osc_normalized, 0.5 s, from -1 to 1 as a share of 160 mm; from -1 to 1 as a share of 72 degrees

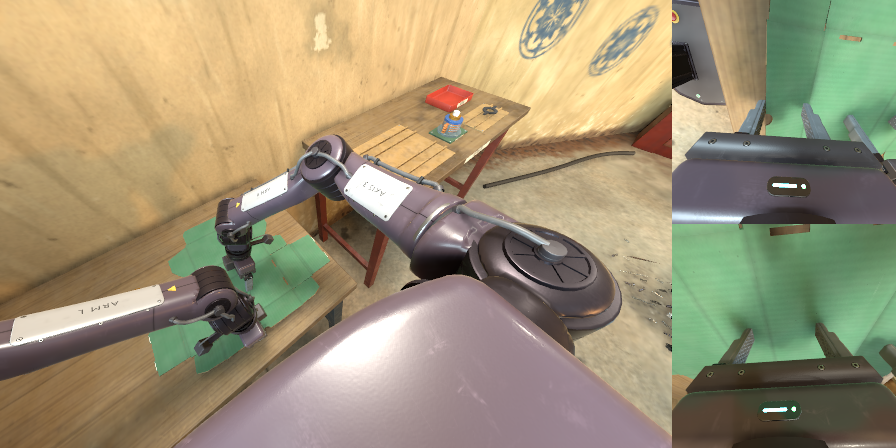R 541 9 17, 0 26 -97, -100 0 0, 89. L 364 40 35, 11 0 -99, 99 0 11, 52. Base. Head -38 53. Camera 109 -46 704, 48 -37 -80, -61 -79 0

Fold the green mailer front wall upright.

[0.014, -0.004, 0.000, 0.000, 0.000, 0.000, -0.64, 0.105, 0.002, 0.185, -0.001, -0.112, 0.000, 0.09, 0.000, 0.000, 0.000, 0.000, 0.000]
